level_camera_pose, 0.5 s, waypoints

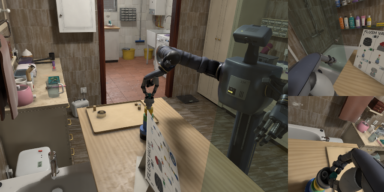R 49 464 1094, -4 98 -20, -98 0 20, 16, tips 15 31 125, 24 62 126, 6 63 126, -10 42 56, -22 42 51. L 428 436 678, -48 88 -3, 37 23 90, 96, tips 15 13 123, 24 -105 124, 6 -106 125, -10 -40 66, -21 -39 59. Base. Camera 727, 2 40 92, 100 -4 0
R512616524496598480402500520016t500500500i500500500m500500500r500500500l500500500 L607609419452588497537523590096t500500500i500500500m500500500r500500500l500500500 B500500500

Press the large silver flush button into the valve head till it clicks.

R512614524496598480402500520026t500495500i499506500m500505500r500499507l500498506 Lr500500499
